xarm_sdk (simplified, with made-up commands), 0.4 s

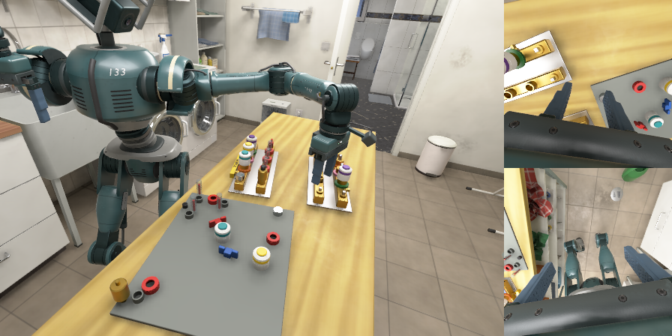R 347 -63 1152, 0 0 -100, 0 -100 0, 110. L 282 653 1015, 0 0 -100, 74 -67 0, 51. Base. Camera 870 473 1383, -85 -1 -52, -5 100 6
right.set_servo_cartesian([346.8, -62.7, 1152.3, -180.0, 0.0, 0.0])
right.set_gripper_position(850)
left.set_servo_cartesian([282.3, 653.1, 1014.7, -180.0, -0.1, 48.1])
left.set_gripper_position(393)
base.move(0.0, 0.0, 0.0)

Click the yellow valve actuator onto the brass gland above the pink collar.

right.set_servo_cartesian([347.0, -62.8, 1152.3, -180.0, 0.0, 0.0])
left.set_servo_cartesian([361.8, 586.9, 998.4, -180.1, 0.0, 48.0])
base.move(0.0, -0.2, 0.0)
